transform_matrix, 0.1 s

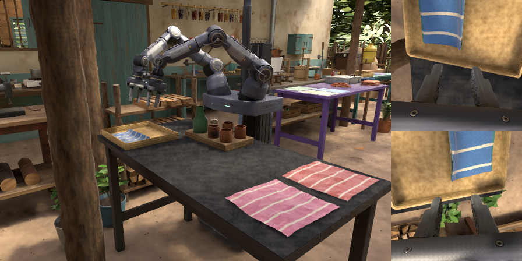R 623 -259 201, 26 0 -97, 97 0 26, 37. L 625 -52 202, 26 0 -97, -97 1 -26, 37. Base. Camera 1360 1256 480, -59 -76 -27, -79 62 -1
right matrix: 0.004 0.966 0.259 0.623 1.000 -0.004 0.000 -0.259 0.001 0.259 -0.966 0.201; gripper: 0.037
left matrix: -0.007 -0.966 0.258 0.625 -1.000 0.006 -0.004 -0.052 0.003 -0.258 -0.966 0.202; gripper: 0.037
base: 0.000 0.000 0.000

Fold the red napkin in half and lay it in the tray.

right matrix: 0.004 0.966 0.259 0.623 1.000 -0.004 -0.001 -0.259 0.000 0.259 -0.966 0.201
left matrix: -0.007 -0.966 0.258 0.625 -1.000 0.006 -0.006 -0.053 0.004 -0.258 -0.966 0.202
base: 0.007 0.020 0.000
